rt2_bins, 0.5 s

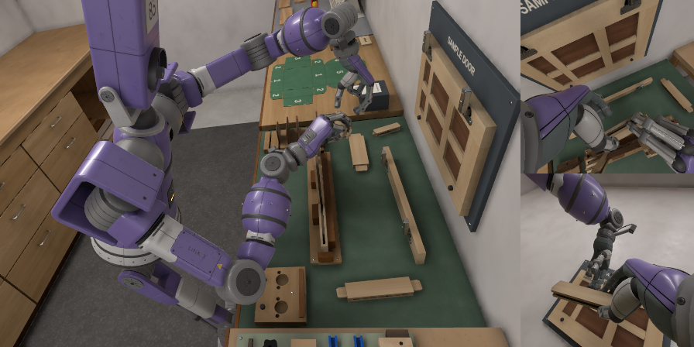R 521 146 325, 77 48 -42, 38 18 91, 21, tips 15 26 124, 24 63 126, 7 62 125, -10 43 56. L 542 200 358, -43 -22 -88, -89 -6 45, 42, tips 15 -18 125, 24 -75 125, 6 -76 125, -10 -40 66. Base. Camera 464 -635 908, -18 72 -67, 98 7 -19

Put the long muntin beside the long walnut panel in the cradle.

0 128 128 128 128 128 128 238 128 128 128 128 128 128 128 128 128 128 128 128 118 123 104 120 132 121 192 128 119 128 128 135 128 128 135 128 128 128 128 128 128 128
